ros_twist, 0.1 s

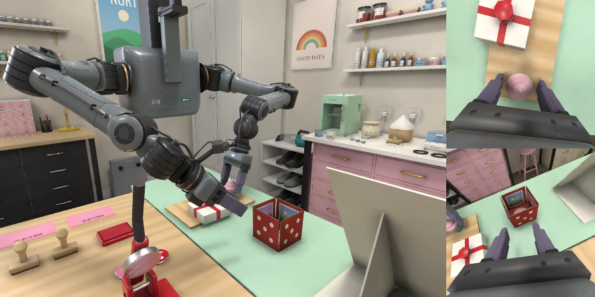R 622 -126 123, 22 74 -64, 96 -28 0, 50. L 397 46 50, -1 -34 -94, -100 1 0, 70. Base. Camera 1048 -489 407, -76 59 -25, 62 79 -2

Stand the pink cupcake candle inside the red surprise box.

right_twist: {linear: {x: 0.000, y: 0.000, z: 0.000}, angular: {x: 0.00, y: 0.00, z: 0.00}}
right_gripper: {position: 0.050}
left_twist: {linear: {x: -0.004, y: -0.001, z: -0.006}, angular: {x: 0.00, y: 0.00, z: 0.00}}
left_gripper: {position: 0.049}
cmd_vel: {linear: {x: 0.000, y: 0.000}, angular: {z: 0.00}}
